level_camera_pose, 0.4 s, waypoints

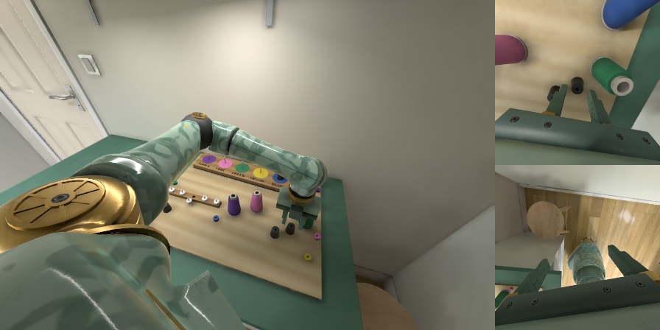R 446 325 -123, 0 100 -1, 3 -1 -100, 110. L 141 483 308, 0 100 0, 92 0 -38, 39. Base. Head 48 39. Camera 545, 0 63 78, 100 0 0
R611581219500600499503499400110 L535621327500600500592500462039 B500500500 E500500

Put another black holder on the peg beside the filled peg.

L535626327500600500592500462032 E499500
